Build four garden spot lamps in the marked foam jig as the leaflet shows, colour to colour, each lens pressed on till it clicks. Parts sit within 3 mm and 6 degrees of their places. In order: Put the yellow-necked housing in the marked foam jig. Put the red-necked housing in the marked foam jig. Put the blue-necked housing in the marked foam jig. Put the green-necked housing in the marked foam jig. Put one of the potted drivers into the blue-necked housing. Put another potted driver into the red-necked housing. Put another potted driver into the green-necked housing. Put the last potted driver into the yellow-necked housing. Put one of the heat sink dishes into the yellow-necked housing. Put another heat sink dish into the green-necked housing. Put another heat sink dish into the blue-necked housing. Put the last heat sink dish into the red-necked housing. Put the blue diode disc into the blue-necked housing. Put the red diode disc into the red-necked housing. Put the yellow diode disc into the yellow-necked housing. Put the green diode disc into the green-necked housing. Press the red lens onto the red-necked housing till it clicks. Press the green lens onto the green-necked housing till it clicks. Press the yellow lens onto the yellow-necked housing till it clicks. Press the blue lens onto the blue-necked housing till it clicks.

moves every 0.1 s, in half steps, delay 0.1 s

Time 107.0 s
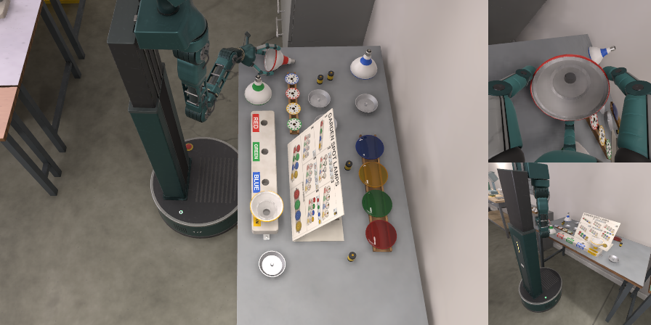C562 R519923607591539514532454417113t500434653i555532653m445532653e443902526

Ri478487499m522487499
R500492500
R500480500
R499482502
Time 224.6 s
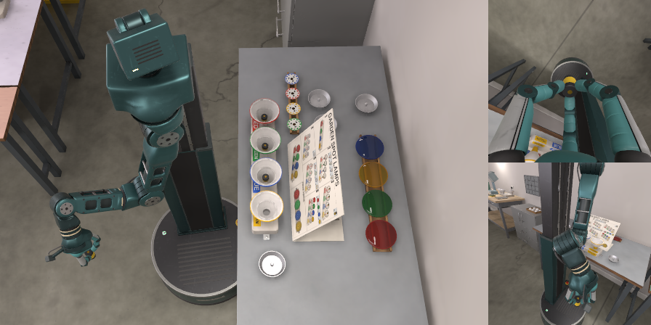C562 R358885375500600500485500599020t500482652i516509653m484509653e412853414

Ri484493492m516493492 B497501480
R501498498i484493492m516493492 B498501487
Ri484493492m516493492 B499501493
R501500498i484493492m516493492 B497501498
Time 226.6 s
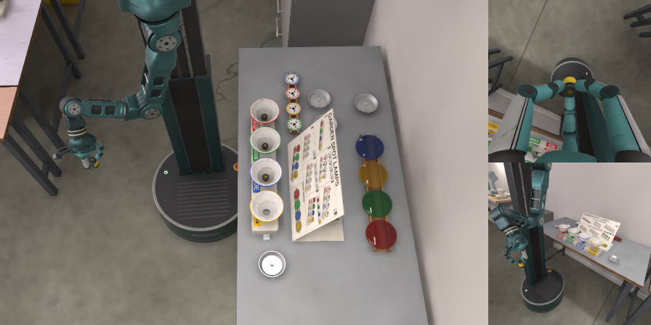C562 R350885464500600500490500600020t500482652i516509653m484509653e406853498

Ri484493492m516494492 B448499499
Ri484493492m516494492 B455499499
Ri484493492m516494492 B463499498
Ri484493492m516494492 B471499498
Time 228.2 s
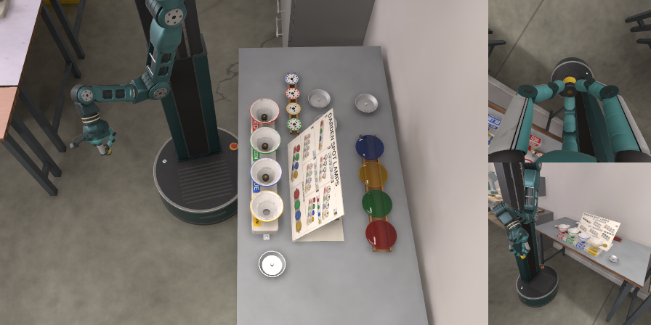C562 R362885471500600500473500596020t500482652i516509653m484509653e410853519

Ri483493492m517494492 B522501572
Ri483493492m517494492 B524501577
Ri483493492m517494492 B525502580
R503498500i483493492m517494492 B526502584
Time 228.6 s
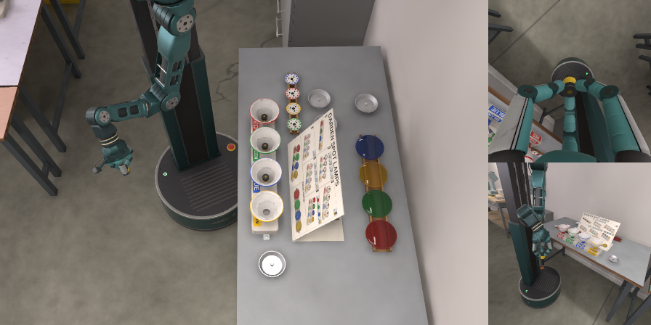C562 R383885450500600500454500589020t500482652i516509653m484509653e419853507

Ri483493492m517494492 B527502587
Ri483493492m517494492 B528502588
Ri483493492m517494492 B528502589
Ri483493492m517494492 B528503588
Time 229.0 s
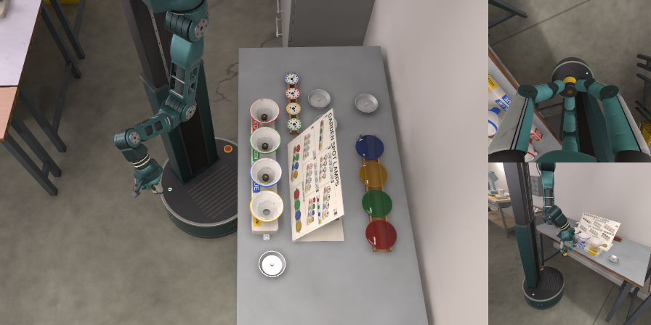C562 R414885431500600500433500575020t500482652i516509653m484509653e434853495

R501500502i483493492m517494492 B528503587
Ri483493492m517494492 B527503584
Ri483493492m517494492 B526503580
Ri483493492m517494492 B526503578
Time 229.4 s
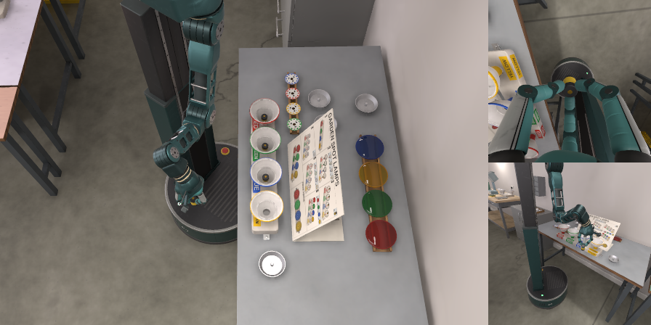C562 R449885420500600500417500555020t500482652i516509653m484509653e452853487

Ri483494492m517494492 B524502572
Ri483494492m517494492 B523502567
Ri483494492m517494492 B521502562
Ri483494492m517494492 B519502557
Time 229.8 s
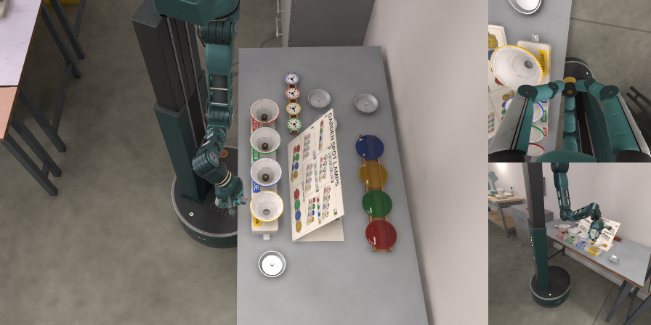C562 R480885417500600500407500536020t500482652i516509653m484509653e469853484

Ri483494492m517494492 B517502549
Ri483494492m517494492 B515502542
R496500500i483494492m517494492 B512501535
Ri483494492m517494492 B510501528
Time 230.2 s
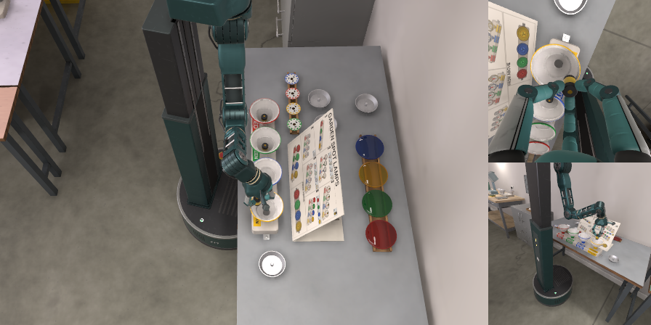C562 R502885420500600500402500522020t500482652i516509653m484509653e482853484

Ri483494492m517494492 B507501521
Ri483494492m517494492 B505501514
R498498500i483494492m517494492 B502501506
Ri483494492m517494492
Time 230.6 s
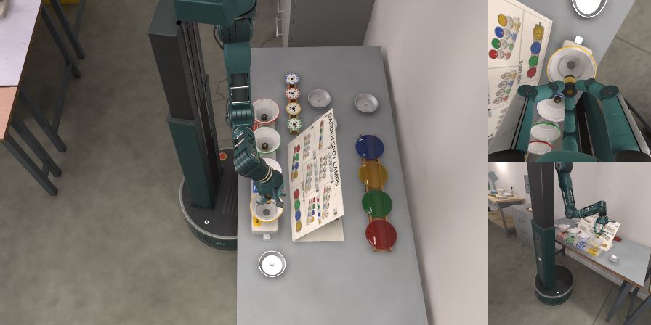C562 R510885422500600500401500516020t500482652i516509653m484509653e487853485

Ri483494492m517494492
Ri483494492m517494492
Ri483494492m517494492
Ri483494492m517494492
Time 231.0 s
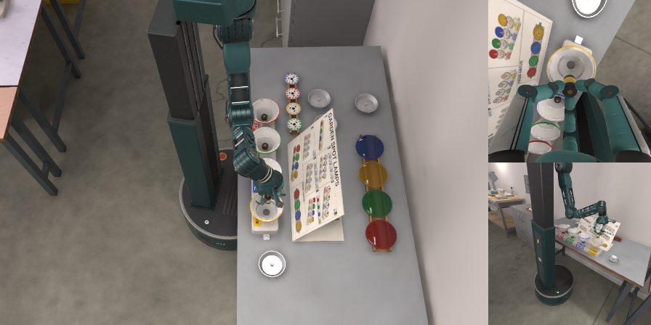C562 R509885421500600500401500516020t500482652i516509653m484509653e487853485

Ri483494492m517494492
Ri483494492m517494492
Ri483494492m517494492
Ri483494492m517494492
Rt500509496i484494493m516495493 B500500500
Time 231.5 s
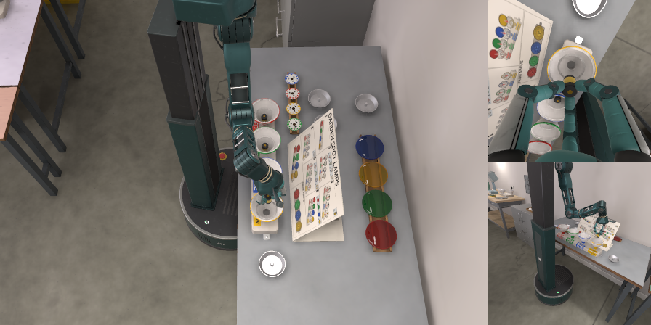C562 R509885421500600500401500516020t500482652i516509653m484509653e487853485

R500514500t500507497i486495494m514496494
R498534498498500502500t500506498i488496495m512497495
R496544497t500505498i489496495m511497495
R496548497498500502500t500504498i490497496m511498496
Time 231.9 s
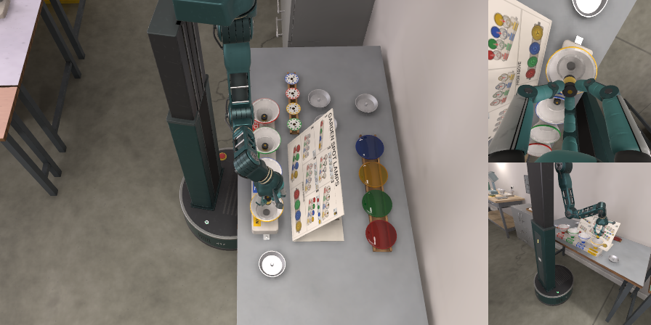C562 R509888421499600500401499516021t500482652i516509653m484509653e487853486

R498550498i490497496m510498496
R498550498i491497496m510498496
R500548500i491498496m509498496
R500548500i491498496m509498496
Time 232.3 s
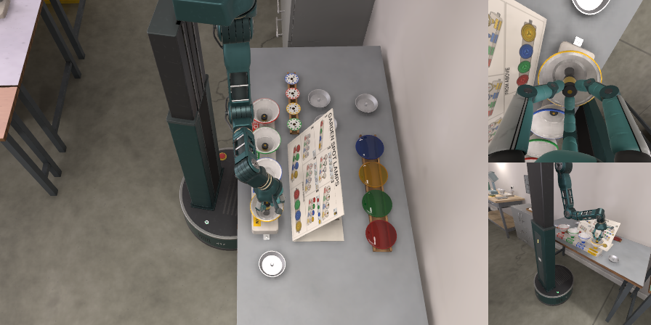C562 R509899421498600499401499516021t500481652i516510653m483510653e487854489

R500542500t500504499i491498497m509498497
R500534500i491498497m509498497
R500524500i491498497m509498497
R500518502i491498497m509498497
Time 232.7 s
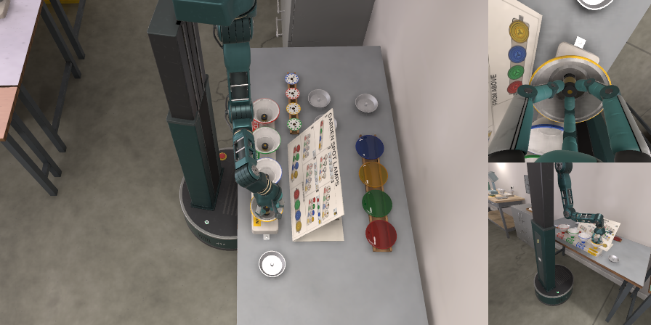C562 R509908421498600499401499516022t500481653i517510653m483510653e487854490

R500510500i491498496m509498496
R500504500i491498496m509498496
Ri491498496m509498496
Ri491498497m508498497
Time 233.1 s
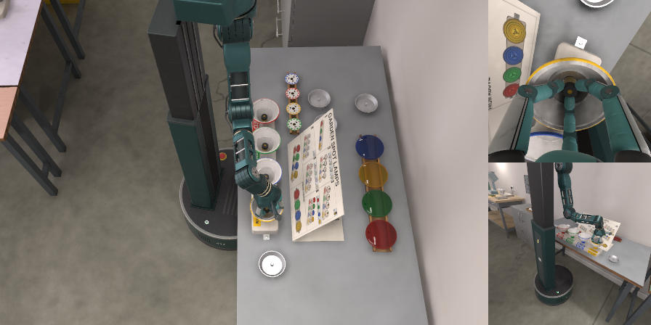C562 R509911421499600499401499516021t500481653i517510653m483510653e487854490

Rt500503498i493498497m507498497
Rt500501499i497499499m503499499
R502496500t500499500i501500500m499500500
R502494500
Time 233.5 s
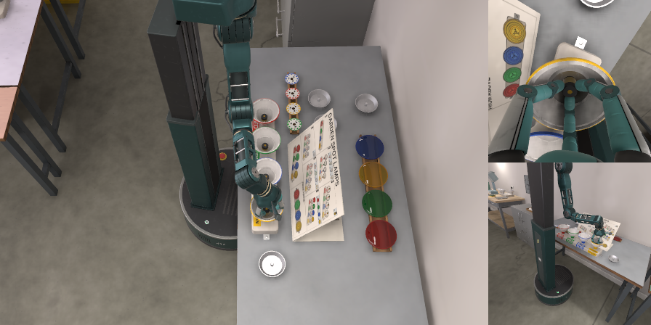C562 R509911421499600499401499516022t500481652i517510653m483510653e487854490

R500492500t500498500i501501500m499501500
R498482500t500497500i502501500m498501500
R500468500t500496500i503502500m497502500
R500454500
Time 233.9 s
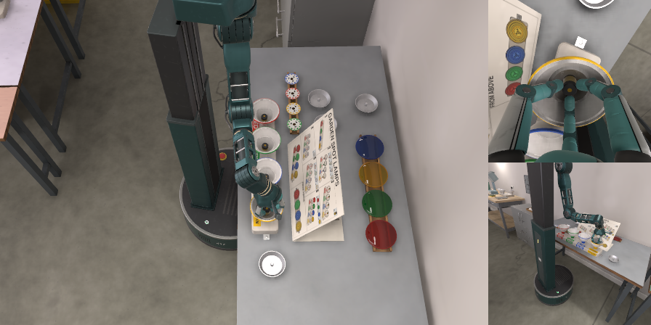C562 R509909421499600499401499516026t500479653i519511653m481511653e487854490

R500446500t500499500i501501499m499501499
R500452500
R500464500
R500478500
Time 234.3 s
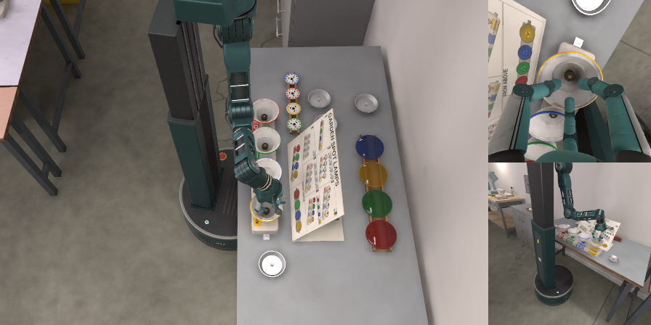C562 R509898421499600498401499516031t500476653i521512653m480512652e487854489

hold
hold
hold
R501494478500510500500t500501500
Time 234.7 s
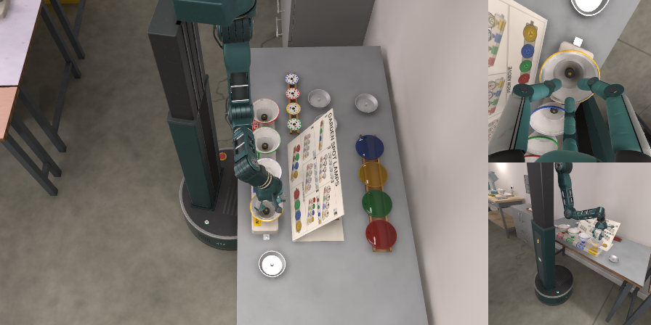C562 R509895421499600499401499516031t500476653i521512652m479512652e487854488

R505490452500522500500t500504498i496497498m504498498
R506492424502536500500t500503500i498499500m501499500
R507496402502548500500t500502499i498499499m502499499
R507502392500552498500t500503499i496498499m504498499
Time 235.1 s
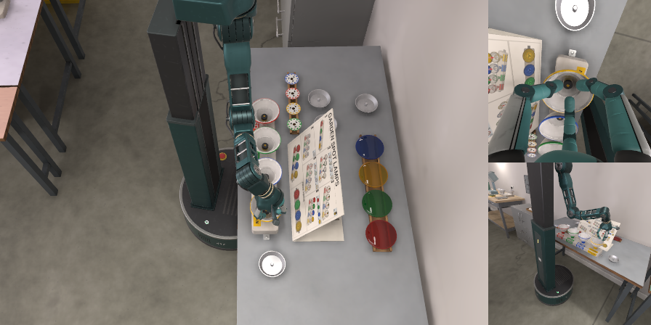C562 R509894408498600500407498536026t500479652i518511652m481511652e488851481

R507508390498554498500t500499500i501500500m499501500
R506510394498552500500t500502499i497498499m502499499
R505510402498548500500t500499501i501501501m499501501
R504508426496538499500t500501500i499499500m502499500
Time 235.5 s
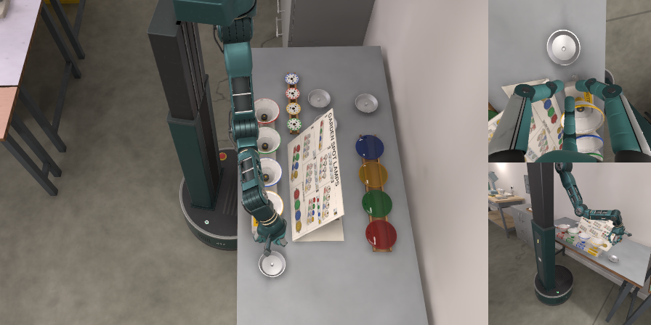C562 R511896385499600502428498569023t500480651i517510651m482510651e491842464

R503506450496528499500t500502499i497498499m503498499
R501504476t500503499m504498499
R501500494498504500500t500499501i501500501m499500501
Rt500501500i498499500m502499500
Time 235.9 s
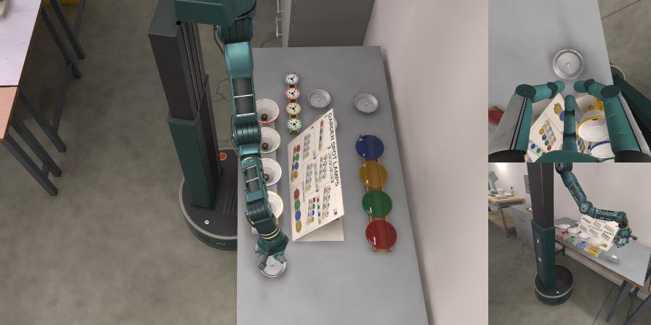C562 R511897375500600501441499580017t500482651i514508650m485509650e493835455

Rt500497502i504502502m497502502
Rt500498501
R498508500e500508500
R498522500e500522500
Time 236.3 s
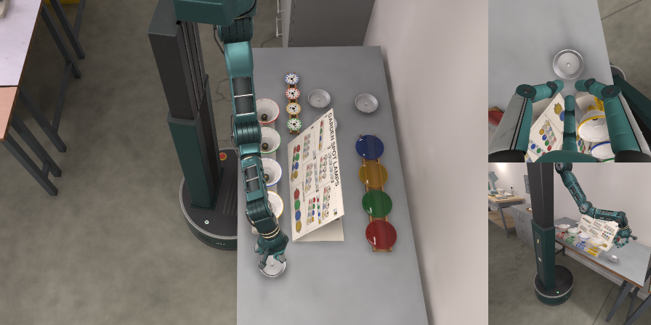C562 R511897375500600500441500581023t500480652i517510652m483510652e493836455

R500536500e500536500
R500548500e500542500
R500552500e500542500
R500546500e500540500
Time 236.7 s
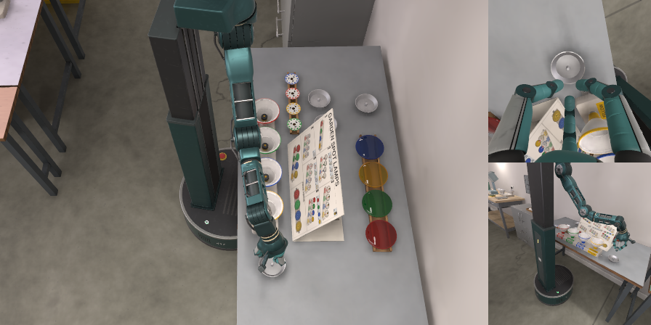C562 R511906375500600500441500581025t500479653i518510652m482510653e493842455

R500538500e500540500
R500538500e500540500
R500538500e500540500
R502540500e500540500
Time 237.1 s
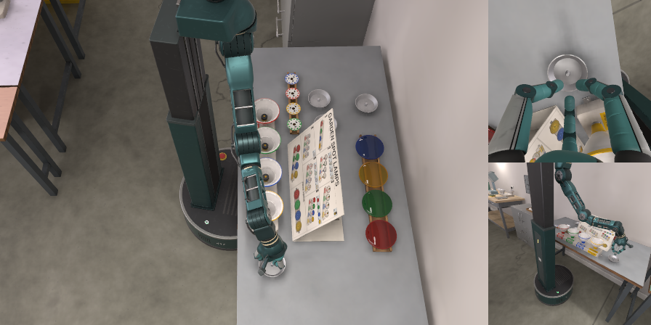C562 R511915375500600500441500581025t500479653i518510653m482510653e493851455

R502540500e500540500
R500536500e500540500
R500524500e500540502
hold
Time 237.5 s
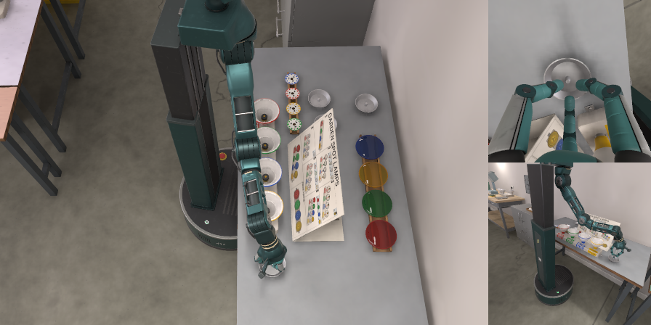C562 R511924375500600500441500581025t500479653i518510653m482510653e493860455

hold
R500500500
hold
hold
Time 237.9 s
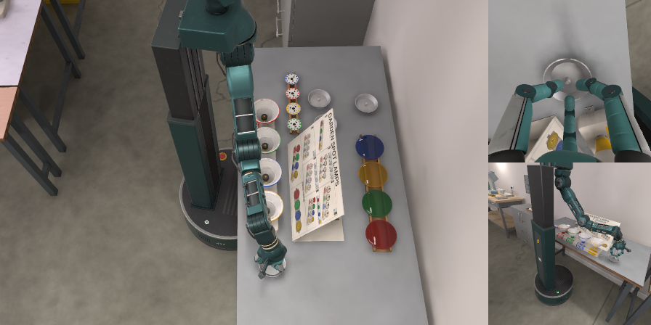C562 R511924375500600500441500581025t500479653i518510653m482510653e493863455

R502520498
R506540499
R506542499
R502534498
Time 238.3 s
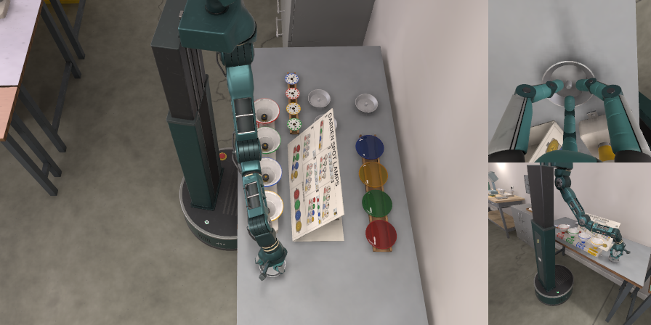C562 R512930375500600500441500581025t500479653i518510653m482510653e493862454

R500518500
hold
hold
Rt500505500i496498500m504497500
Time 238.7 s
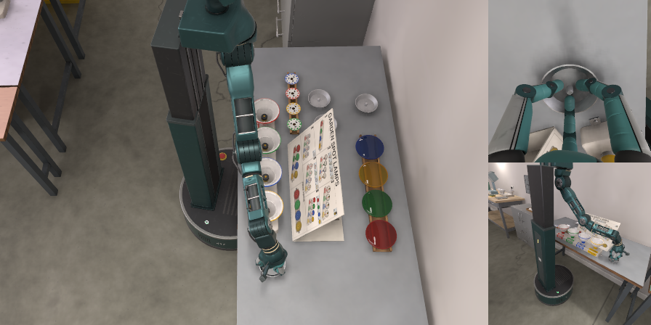C562 R512933375500600500441500581024t500479652i518510652m482510652e493861453

hold
Rt500505500i496497500
Rt500505500i495497500m504497500
Rt500505500m504497500
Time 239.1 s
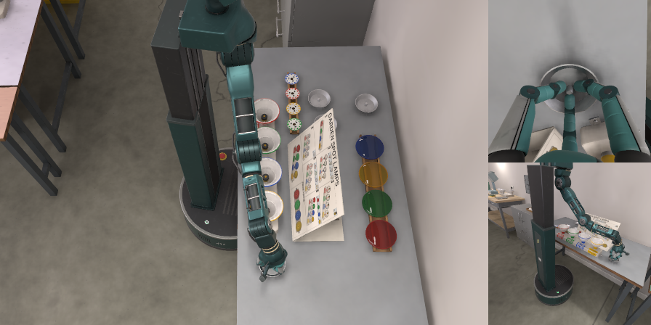C562 R512933375500600500441500581015t500485652i514508653m486508652e493861453

Rt500505500i496497500m504497500
Rt500500499i495497500m501500500
Rt500503498i496498498m504498498
Rt500508496i491495494m510494494
R500504500t500513494i486492491m516491490
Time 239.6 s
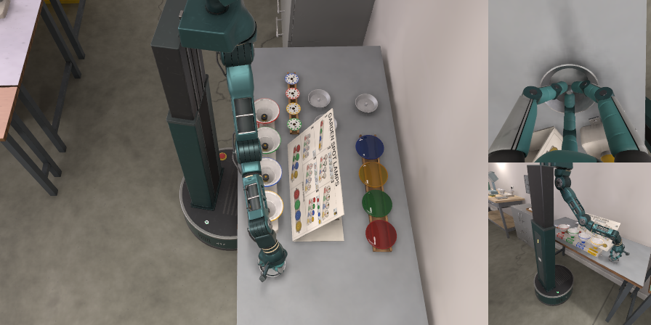C562 R512932375500600500441500581009t500487653i510506653m488507653e493861453

R500490500m514491491
R499468504500498500500t500512494i486492491m516491491
R499440510500496500500
R497416522502492500500
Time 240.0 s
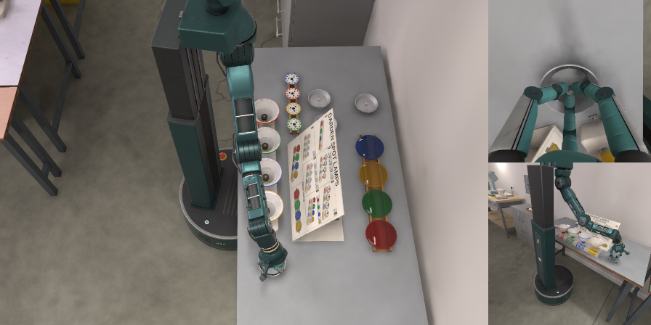C562 R512930375500600500440500580006t500489652i510506652m489506652e493862454

R495402536502488500500t500513494i485491491m516490490
R494396546504488501500
R494398558504488499500
R494408572502486498500
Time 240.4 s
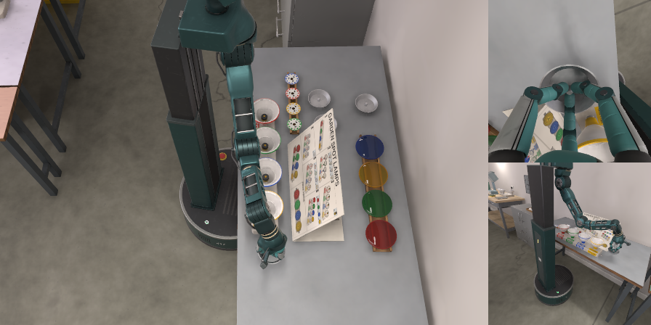C562 R511909382500600501434499576006t500489652i510506652m490506652e492866459

R492428588502486500500
R492456604502488500500
R493482612500488500500
R493502610500488500500
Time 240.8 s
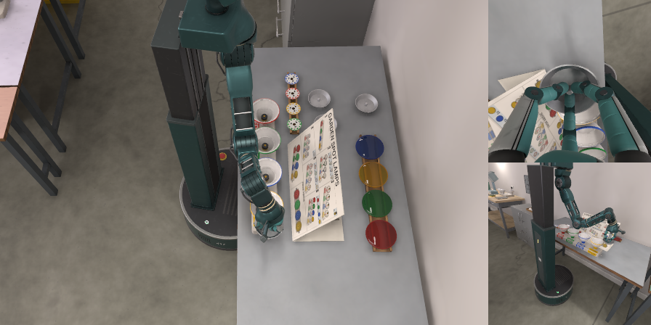C562 R510894401500600500427500569006t500489652i510506652m490506652e490872468

R496516588500490500500
R499524554502492500500
R500520526
R501510508502498500500
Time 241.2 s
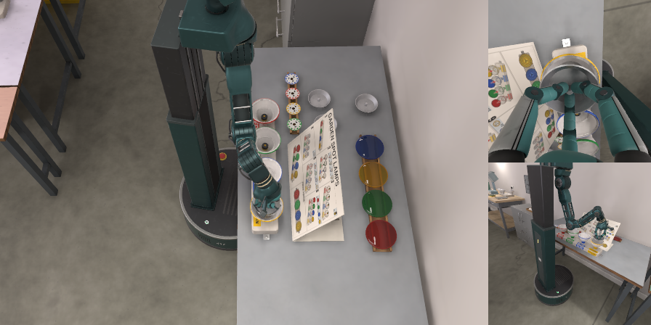C562 R508896420500600499423501563006t500489652i510506652m490506652e489879483

hold
hold
R500500500
R500512500
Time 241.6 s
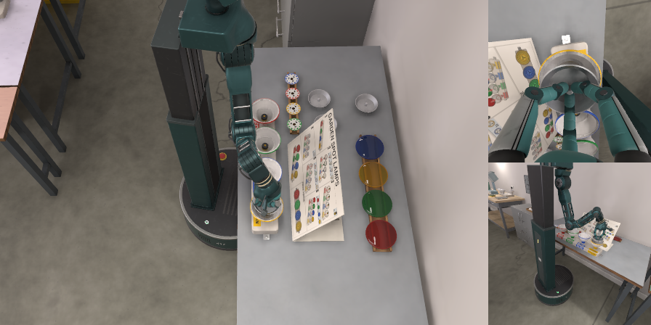C562 R509897421500600500422500563006t500489652i510506652m490506652e489880484

R498530498498500498500
R498544498
R500546500498500498500
R500538502
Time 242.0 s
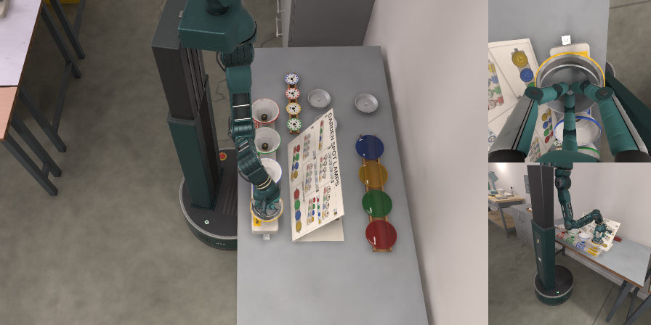C562 R508903420501600499422501563006t500489652i510506652m490506652e488881487

R500526500
R500516500
hold
hold
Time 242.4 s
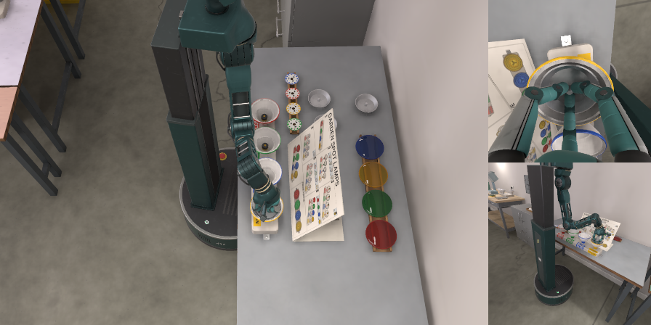C562 R509909420502600499422502563006t500489652i510506652m490506652e488882491

Rt500510495i488493493m512492493
Rt500503499i496498498m504497498
Rt500499500i501500500m499500500
Rt500499500i501501500m499501500
Rt500498500i502501500m498501500
Rt500498500i502501500m498501500
Rt500494500i505503500m495503500
Rt500491500i507504500m493504500
Rt500491499i508505500m492504500
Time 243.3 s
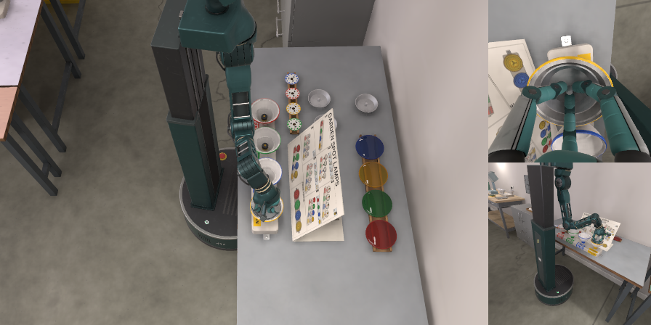C562 R508909420502600499422502563013t500485652i512507652m487507652e487882491

Rt500493500i507504501m493504501
R500498500t500497500
R500480500t500501500i499500500m501500500
R500458500t500508497i491495496m509495496
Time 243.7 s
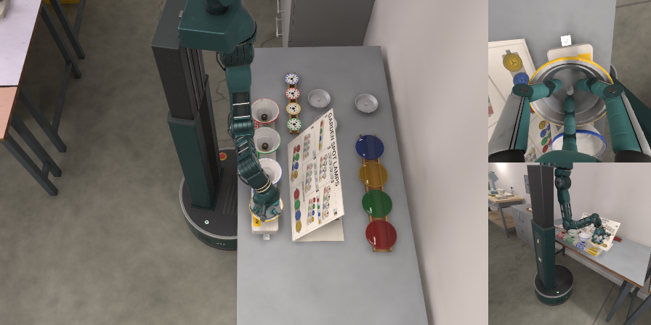C562 R508909421502600499422502563030t500476652i520511652m480512652e487882491

R504444501498498498500t500512495i484491492m516491492
R513438508499494496500t500500501i500500501m500500501
R537430521495486493500t500497502i502501502m498501502
R562426535491478489500t500501500i498499500m502499500
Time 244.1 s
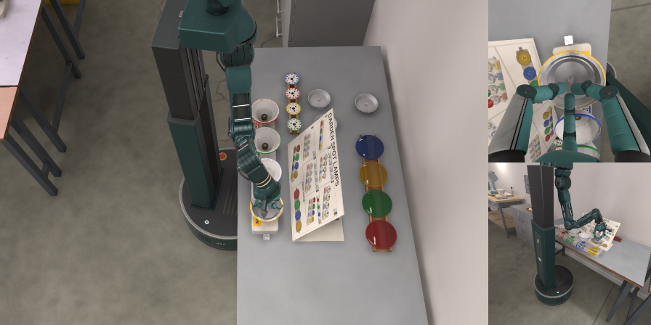C562 R510898421503600498421504561009t500485649i510506648m490506648e488880486

R579428545492474485500t500498501i504502502m496502502
R586430550494474485500
R590434553494474487500
R591436555492474487500
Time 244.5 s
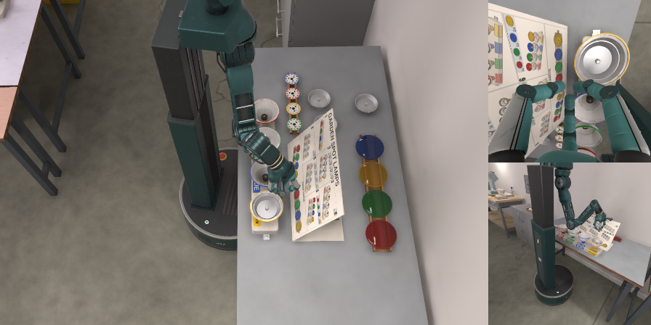C562 R526882430513599493412515545019t500481652i515509651m485509651e493879482

R593438557492474487500
R593442559494472487500
R595446561494472487500
R592452565495474489500
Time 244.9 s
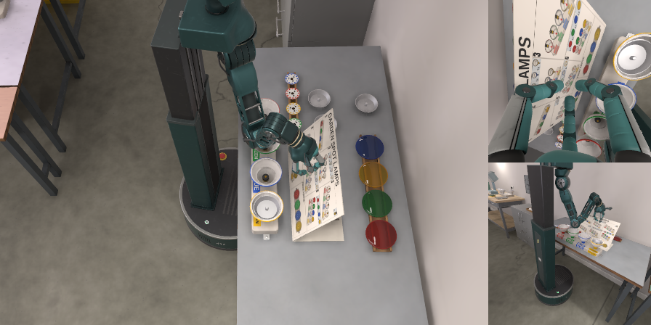C562 R547868443524597490407526525023t500480652i517510652m483510652e502876479

R591460571497474492500
R590472577497472494500
R587488585499474496500
R582502592500476500500
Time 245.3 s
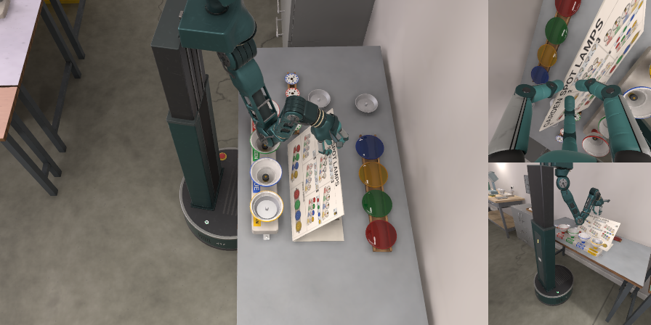C562 R567860458531595493405532505023t500480652i517510652m483510652e516872480

R576520595501476504500
R570532596501476506500
R564544595501478508500
R557552597499480510500
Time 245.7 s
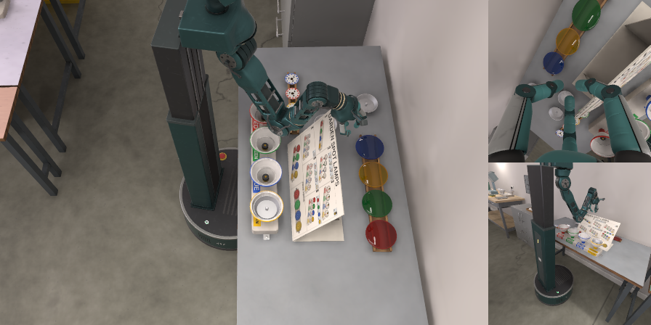C562 R584863479529596498405529487023t500480652i517510652m483510652e524872491

R556558594499480510500
R554562592501482510500
R550566592501482510500
R548570589499482508500
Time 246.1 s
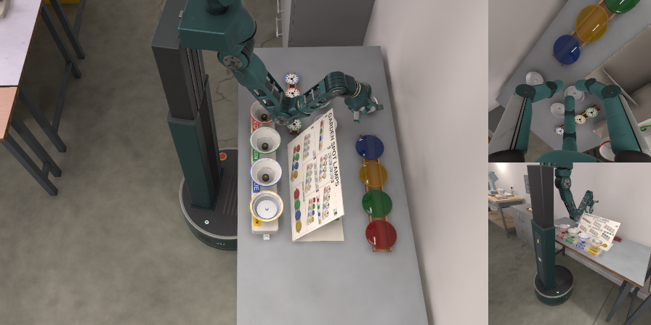C562 R597875500521598502406520473023t500480652i517510652m483510652e526873503

R548572589499484508500
R546574589499484508500
R547576587499484508500
R545578585499484508500
